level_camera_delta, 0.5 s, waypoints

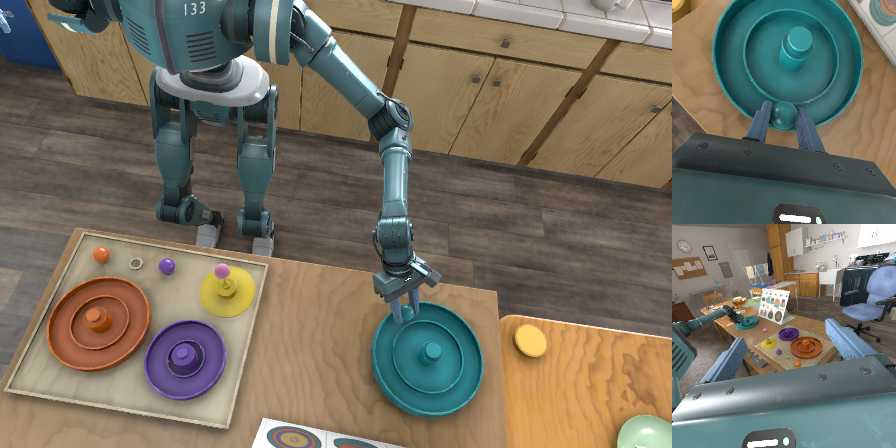R -600 586 694, 62 7 -78, -77 -9 -63, 110. L 249 926 327, 28 84 -47, -86 -1 -51, 34. Base. Camera 1790, 9 86 50, 99 -10 0

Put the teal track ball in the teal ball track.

R500500500 L499524500500500500466
